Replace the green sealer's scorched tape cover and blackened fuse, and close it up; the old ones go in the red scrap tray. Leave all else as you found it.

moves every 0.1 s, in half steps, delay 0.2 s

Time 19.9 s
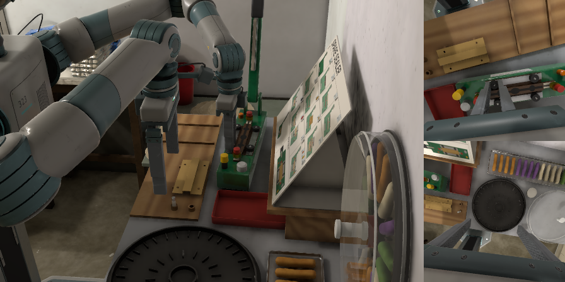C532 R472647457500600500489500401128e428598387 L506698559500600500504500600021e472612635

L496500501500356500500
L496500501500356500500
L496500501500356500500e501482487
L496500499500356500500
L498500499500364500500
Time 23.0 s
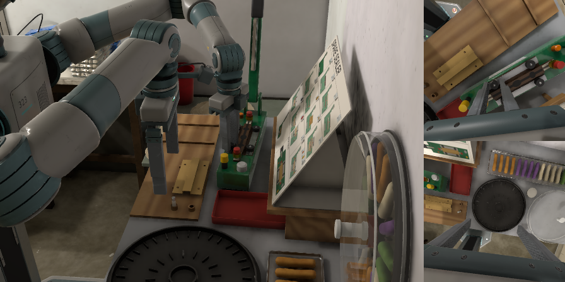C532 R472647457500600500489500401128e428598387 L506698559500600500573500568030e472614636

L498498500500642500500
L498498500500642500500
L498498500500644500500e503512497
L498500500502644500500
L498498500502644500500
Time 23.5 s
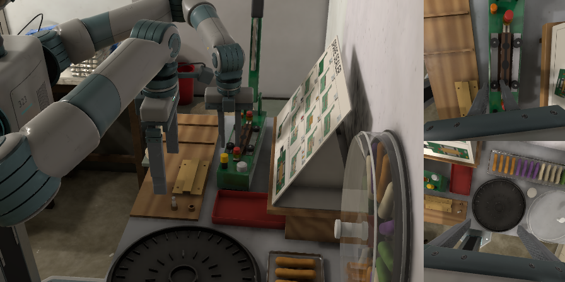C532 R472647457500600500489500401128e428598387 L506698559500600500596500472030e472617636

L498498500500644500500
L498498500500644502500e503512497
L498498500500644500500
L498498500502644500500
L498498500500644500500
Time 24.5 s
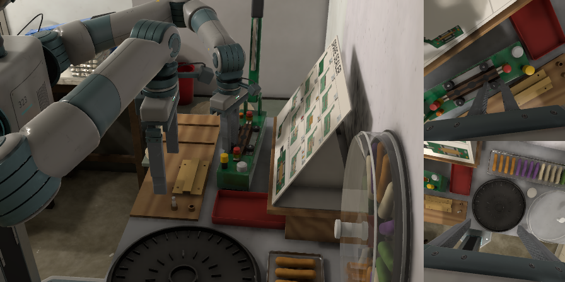C532 R472647457500600500489500401128e428598387 L506698559500600500430500428030e472621637

hold
hold
hold
L498498500500500500479
hold
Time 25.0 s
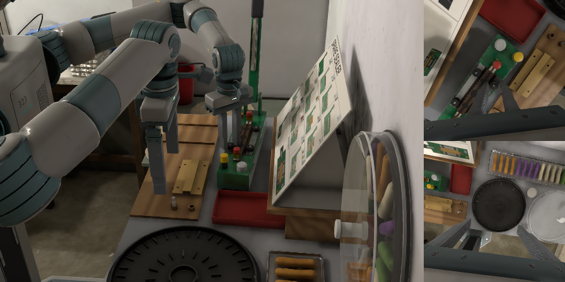C532 R472647457500600500489500401128e428598387 L506698559500600500416500446030e473622637

hold
hold
L498498500498492500500
L498498500498454500500
L498498500500410500500e501492496
L498498500500376500500
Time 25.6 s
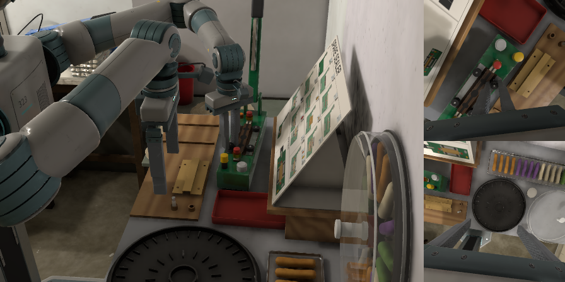C532 R472647457500600500489500401128e428598387 L506698559500600500417500444020e473622637

L498498500500362500500
L498498500500358500500
L498500500500356500500e501490496
L498500500500356498500
L498500500500356498500
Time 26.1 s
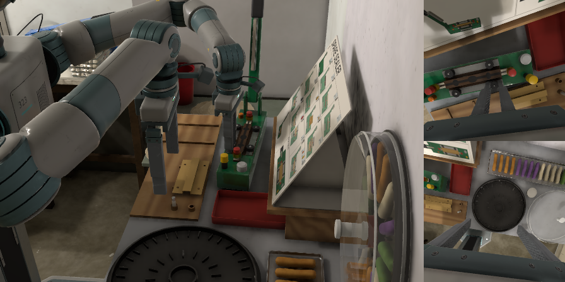C532 R472647457500600500489500401128e428598387 L506698559500600500490500401020e472620636

L498500500500356498500e501492496
L498500500498356500500
L498500500498356500500
L498500500500356498500e501490496
L498500500500356498500
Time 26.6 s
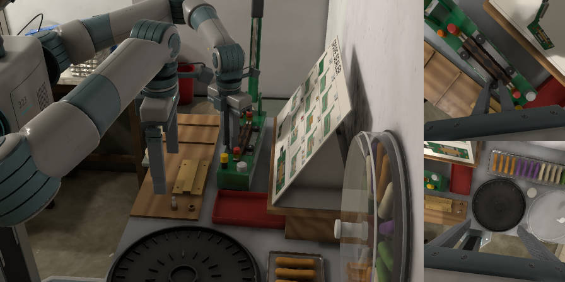C532 R472647457500600500489500401128e428598387 L506698559500600500580500440020e472618636

L498500500500356498500e500486494
L498500500500356498500
L498500500500356498500
L498500500500356498500e500488494
L498500500500356498500
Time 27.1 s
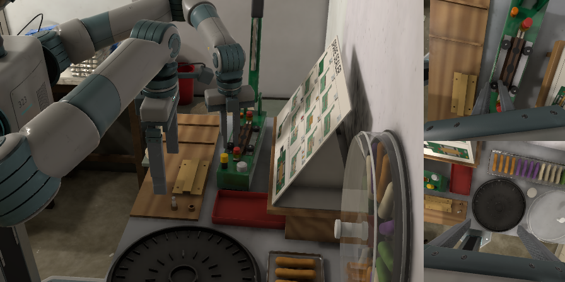C532 R472647457500600500489500401128e428598387 L506698559500600500592500538020e472615635

L498500500500356498500
L498500500500356498500e500486494
L498500500500356498500
L498500500500356500500
L498500500500356500500e501484489
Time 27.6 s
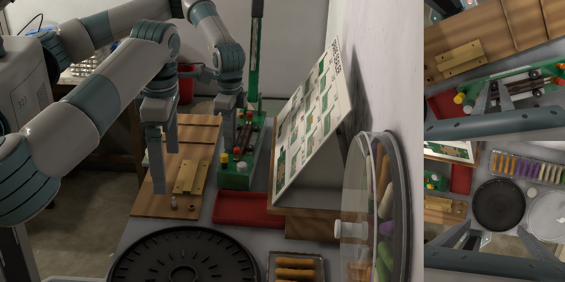C532 R472647457500600500489500401128e428598387 L506698559500600500514500599020e472612635

L498500500500356500500
L498500500500356500500
L498500500500356500500
L498500500500356500500e499482490
L498500500500364500500
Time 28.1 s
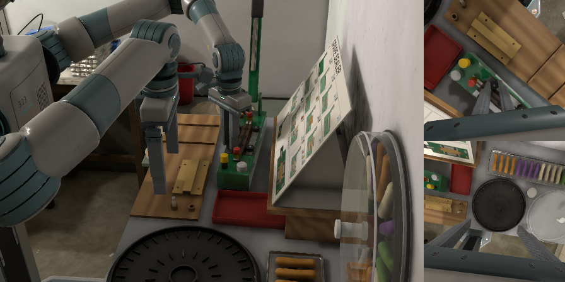C532 R472647457500600500489500401128e428598387 L506698559500600500423500563020e471608634

L498500500500402500500
hold
hold
hold
hold
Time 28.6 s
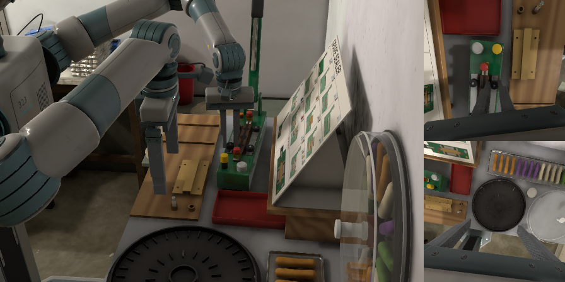C532 R472647457500600500489500401128e428598387 L506698559500600500400500495020e471605633

hold
L498500500500500500510
hold
hold
hold
L498498500500526498500
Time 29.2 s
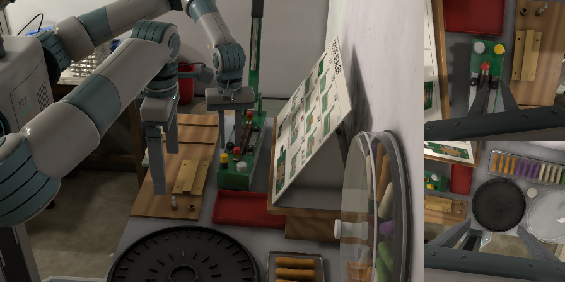C532 R472647457500600500489500401128e428598387 L506699559500600500400500494030e471606632

L498498500500570498500
L499498502500610500500
L499498502500632500500e505520503
L498498500500640500500
L498498500500642500500
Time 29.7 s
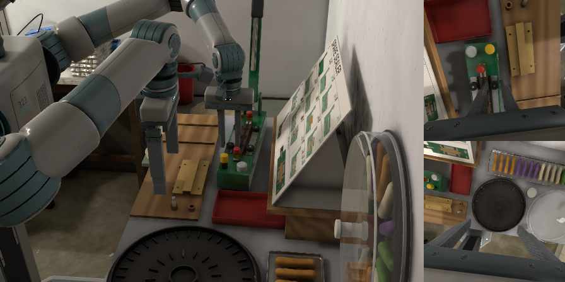C532 R472647457500600500489500401128e428598387 L506698559500600500406500534030e471608634

L498498500500644500500e504518501
L498500500500644500500
L498498500500644500500
L498498500500644500500
L498498500500642500500e502514501
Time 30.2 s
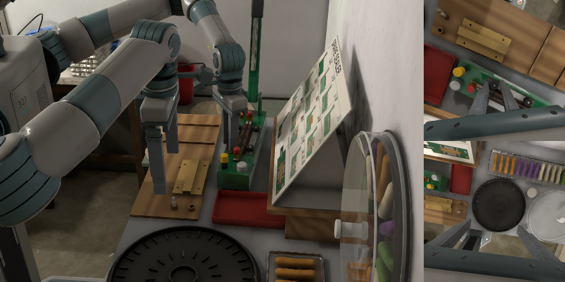C532 R472647457500600500489500401128e428598387 L506698559500600500479500598030e472611635

L498498500500642500500
L498498500500644500500
L498498500500644500500
L498500500500644500500e502514501
L498500500500644500500
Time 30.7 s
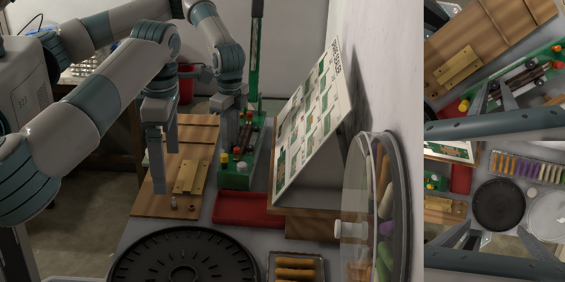C532 R472647457500600500489500401128e428598387 L506698559500600500573500568030e472615635

L498498500500644500500
L498498500500644500500
L498498500500642500500e502514501
L498500500500642500500
L498498500500644500500
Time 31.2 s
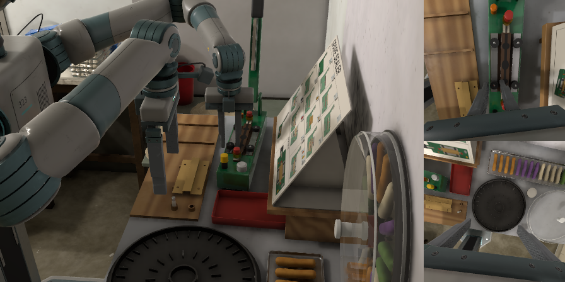C532 R472647457500600500489500401128e428598387 L506698559500600500596500472030e472618636

L498498500500644500500e503512497
L498498500502644500500
L498498500502644500500
L496498501502644500500e503512497
L496498501500644500500
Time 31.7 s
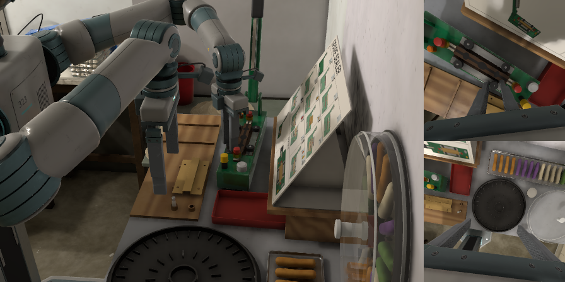C532 R472647457500600500489500401128e428598387 L506698559500600500526500403030e472620637

L498498500500642500500e502510500
L498498500500642500500
L498498500500618500500
L499500502502576500500
hold
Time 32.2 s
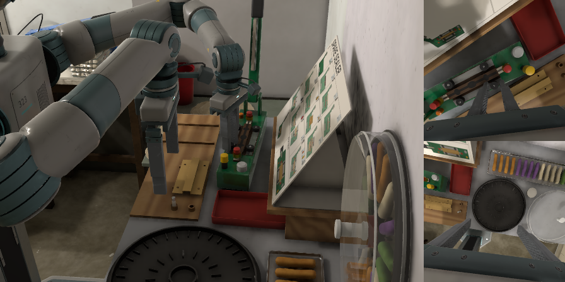C532 R472647457500600500489500401128e428598387 L506698559500600500431500427030e472622637

L498498500
L498498500500502500500
hold
L498498500
L498498500500500500479
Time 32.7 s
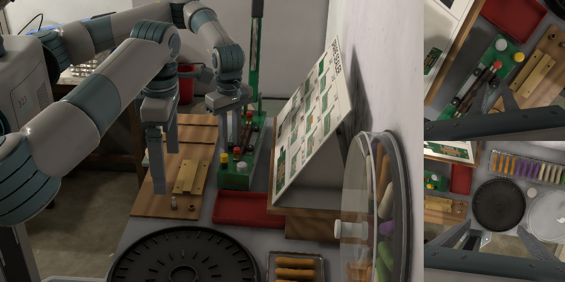C532 R472647457500600500489500401128e428598387 L506699559500600500416500445030e473622637

hold
hold
hold
L498498500500492500500
L498498500500456500500e501492496
L498498500500414500500
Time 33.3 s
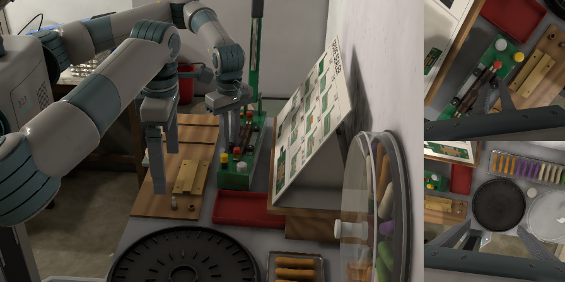C532 R472647457500600500489500401128e428598387 L506699559500600500417500445021e473622637

L498498500500382500500
L498498500500368500500
L498498500500364500500e501490496
L498498500500362498500
L498498500500362498500
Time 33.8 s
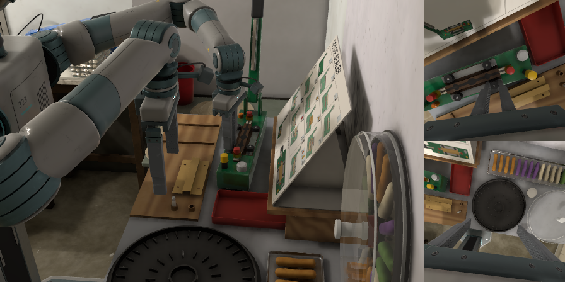C532 R472647457500600500489500401128e428598387 L506699559500600500478500403021e472621637

L498498500500362498500e501490496
L498498500500362500500
L498498500500362500500
L498498500500362500500e501490496
L498498500500362498500
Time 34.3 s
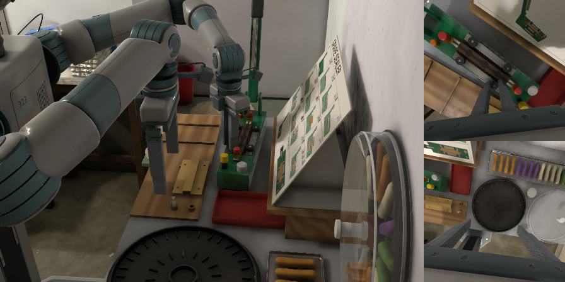C532 R472647457500600500489500401128e428598387 L506699559500600500569500428021e472618636

L498498500500362498500
L498498500500362498500e500488494
L498498500500362498500
L498496500500362498500
L498496500500362498500e500488494
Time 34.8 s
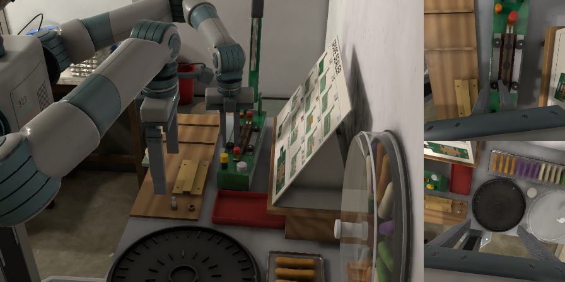C532 R472647457500600500489500401128e428598387 L506698559500600500598500518021e472616636

L498494500500362498500
L498494500500362498500
L498492500500370498500e500486494
L498496500500406500500e500488494
L498496500500448500500
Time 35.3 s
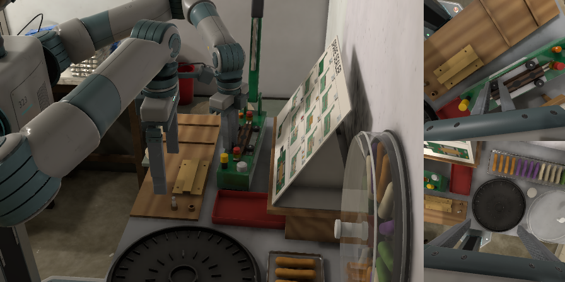C532 R472647457500600500489500401128e428598387 L506698559500600500540500592021e472613635

hold
hold
hold
hold
L498486500
L495472503500502500500
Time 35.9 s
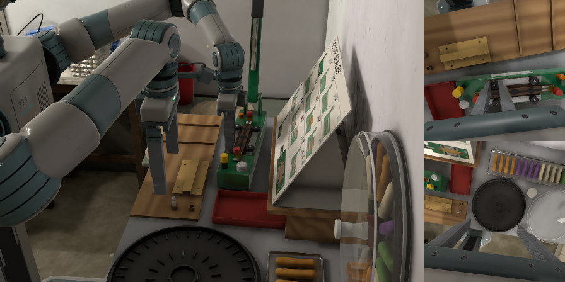C532 R472647457500600500489500401128e428598387 L506698559500600500518500598021e472612635

L481460515500516500500
L461458533500532500500
L437468553500544500500
L418486566500550502500
L413514570500550502500
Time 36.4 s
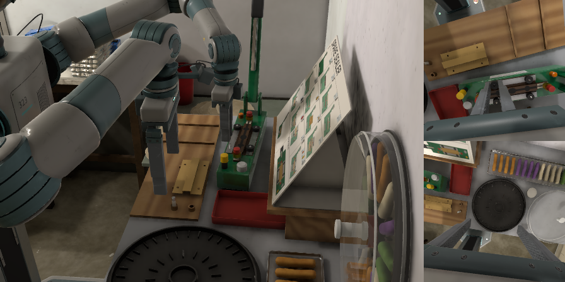C532 R472647457500600500489500401128e428598387 L501691563501600500532500595021e468609641

L420542566500550502500e458528569
L442576546500550502500e478542543
L465596525500550502500e496552524
L484598510500552500500e508554506
L495582503500548500500
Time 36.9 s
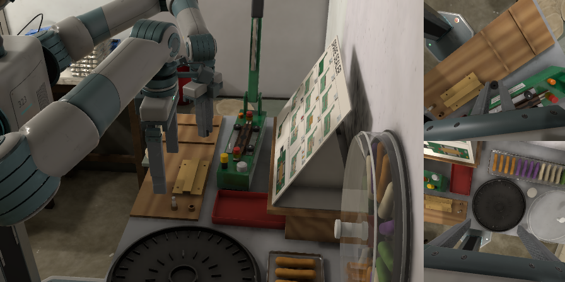C532 R472647457500600500489500401128e428598387 L487701575500600500563500577021e460615653

L496558501500534498500
L498534500500518500500
L498516499
L498506500500502500500
hold
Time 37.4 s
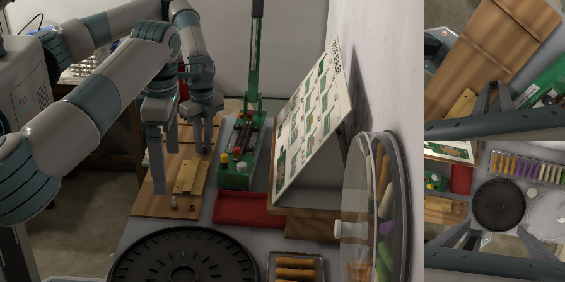C532 R472647457500600500489500401128e428598387 L487713575500600500579500561021e462622653

hold
L498498500500500500510
hold
hold
hold
L498494499500502500500
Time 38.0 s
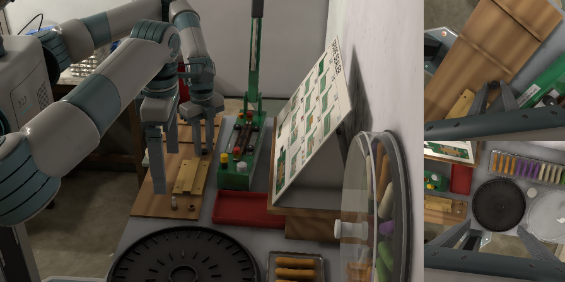C532 R472647457500600500489500401128e428598387 L487714575500600500579500561031e462622653

L498468499500516500500
L500438498500532500500
L505406497500544498500
L512392491500550500500e494446493
L540406478500550500500e511450470
L568430460500550500500
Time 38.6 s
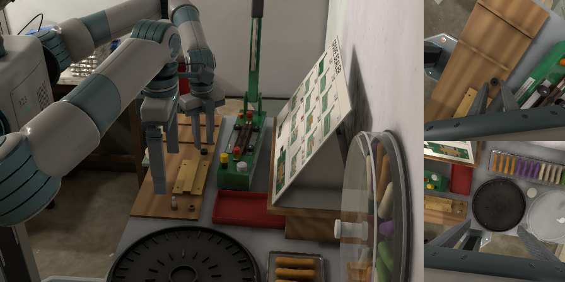C532 R472647457500600500489500401128e428598387 L487704575500600500589500546031e460616653

L591462446500550500500
L604482438502550500500
L608494437502552500500
L606498438500552498500
L591504446500552498500
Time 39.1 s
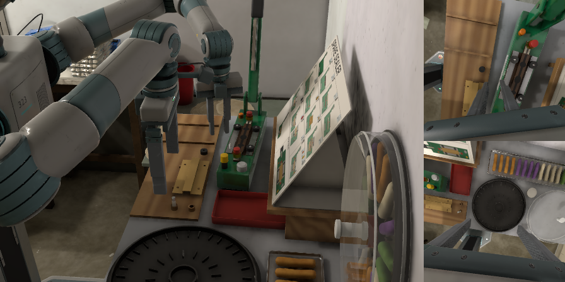C532 R473647457500600500489500401128e428598387 L503692566499600500599501512031e469612640

L575510456500548498500e537516433
L547510474500534498500e524510455
L524506488
hold
hold
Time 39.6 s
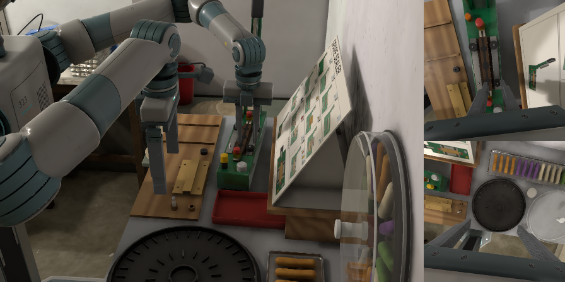C532 R472647457500600500489500401128e428598387 L520694556499600500598501479031e476615628

hold
hold
L498512500500516500500
L498524500500530500500
L498528500500530500500
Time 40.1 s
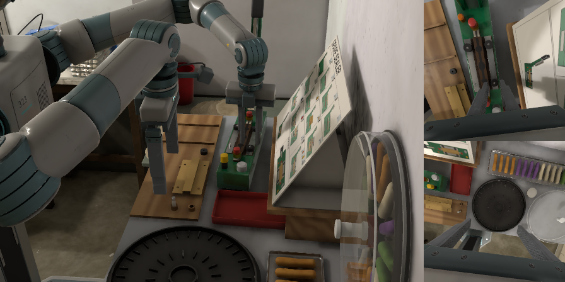C532 R472647457500600500489500401128e428598387 L520694556500600500597500478031e476615628

L498522500
hold
hold
hold
hold
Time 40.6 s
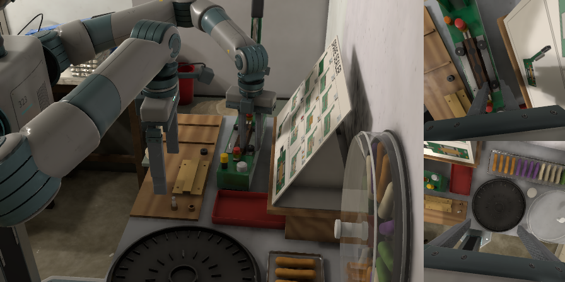C532 R472647457500600500489500401128e428598387 L520699556500600500593500464031e476618628

L498498500500500500478
hold
hold
hold
L498498500500476500500
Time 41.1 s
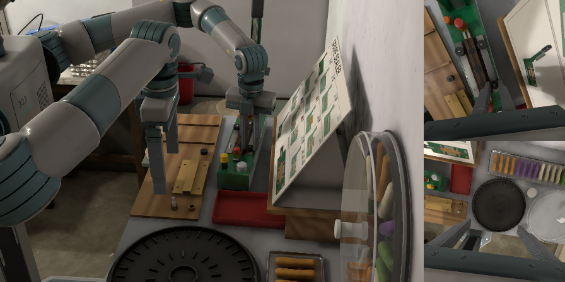C532 R472647457500600500489500401128e428598387 L520699556500600500593500464021e476618628

L498498500500432498500
L498498500500390498500e500490494
L498498500500366498500
L498498500500358498500
L498498500500356498500e500486494
L498498500500356498500
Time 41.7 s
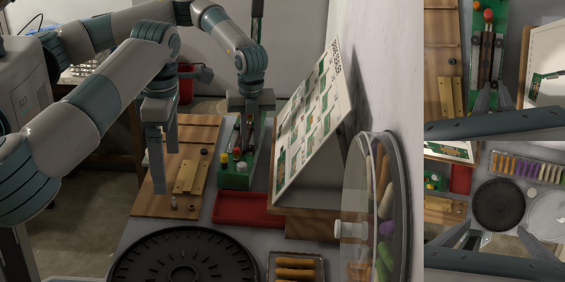C532 R472647457500600500489500401128e428598387 L520699556500600500597500522021e476616627

L498498500500356500500
L498498500500356500500e501486489
L498498500500356500500
L498498500500356500500
L498498500500356500500e501482487
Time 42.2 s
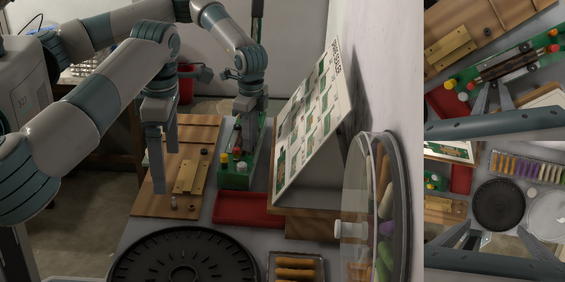C532 R472647457500600500489500401128e428598387 L520699556500600500531500595021e476612627

L498498500500356500500
L498498500500356500500
L498498500500356500500
L498498500500356500500e498476486
L498498500500356500500
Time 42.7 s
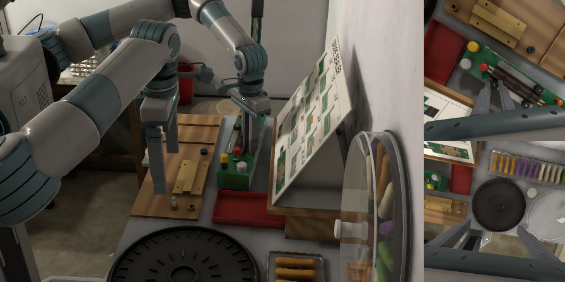C532 R472647457500600500489500401128e428598387 L520698556500600500434500575021e475608625

L498500500500356500500
L498500500500382500500
L498500500500426500500
L498500500500466500500
hold
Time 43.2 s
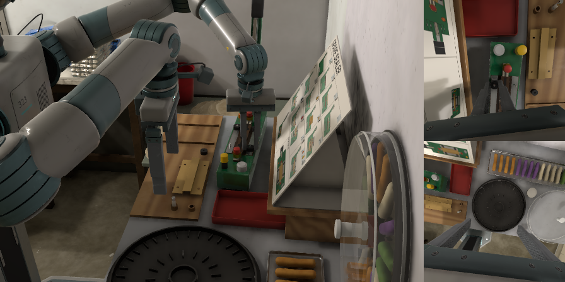C532 R472647457500600500489500401128e428598387 L520698556500600500401500489021e475604623

hold
hold
L498500500500500500510
L498500500500500500509
hold
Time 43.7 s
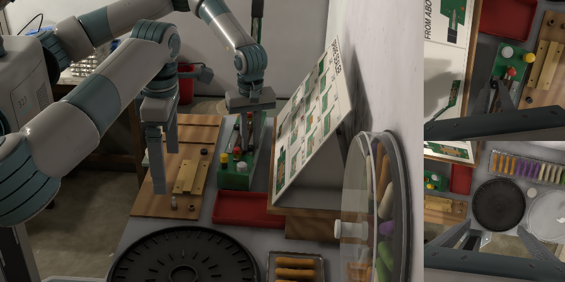C532 R472647457500600500489500401128e428598387 L520698556501600500402501480021e475603623

hold
L499498502500508500500
L499498502500546500500
L499498502500590500500
L498498500500624500500
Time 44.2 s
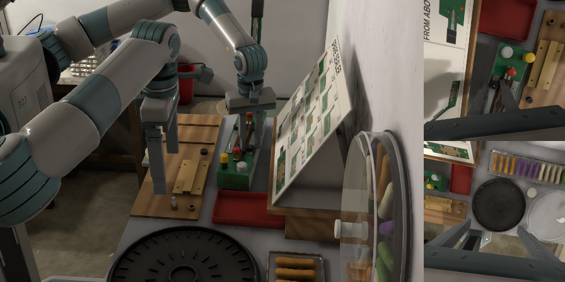C532 R472647457500600500489500401128e428598387 L520699556500600500401500486030e475604623

L498498500500638500500e505524505
L496498501500642500500
L498498500500644500500
L496498501500644500500
L498498500500644500500
